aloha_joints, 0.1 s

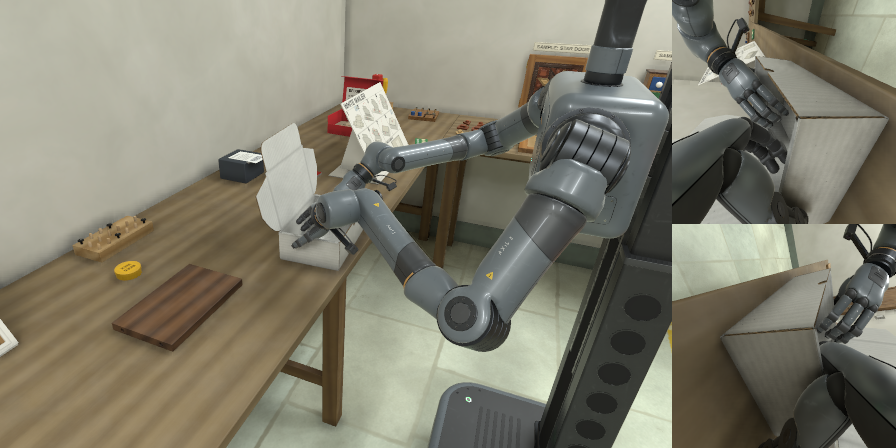R joints 29 49 -46 103 59 -36 -60, 622 -117 805, 64 0 -77, -2 100 -2, 70, tips 16 3 123, 27 90 125, 6 90 124, -16 90 121. L joints 17 33 -31 110 41 -47 -61, 610 88 842, 70 2 -71, -4 100 -2, 52, tips 17 -12 124, 27 -80 124, 6 -80 124, -16 -80 121. Torso joints 624. Base. Camera 180 956 1395, 32 -82 -47, -93 -38 2
[0.294, 0.577, -0.549, 1.914, 0.710, -0.822, -1.056, 0.54, 0.017, -0.012, 0.124, 0.027, -0.080, 0.124, 0.006, -0.080, 0.124, -0.016, -0.080, 0.121, 0.509, 0.848, -0.804, 1.794, 1.028, -0.636, -1.054, 0.73, 0.016, 0.003, 0.123, 0.027, 0.090, 0.125, 0.006, 0.090, 0.124, -0.016, 0.090, 0.121, 0.624, 0.000, 0.000, 0.000]

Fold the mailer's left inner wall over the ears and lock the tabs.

[0.296, 0.554, -0.563, 1.896, 0.642, -0.824, -1.029, 0.39, 0.017, -0.015, 0.123, 0.027, -0.078, 0.125, 0.006, -0.080, 0.124, -0.015, -0.081, 0.121, 0.515, 0.834, -0.819, 1.773, 1.011, -0.646, -1.051, 0.76, 0.016, 0.003, 0.123, 0.028, 0.095, 0.125, 0.006, 0.090, 0.124, -0.016, 0.090, 0.121, 0.624, 0.000, 0.000, 0.000]
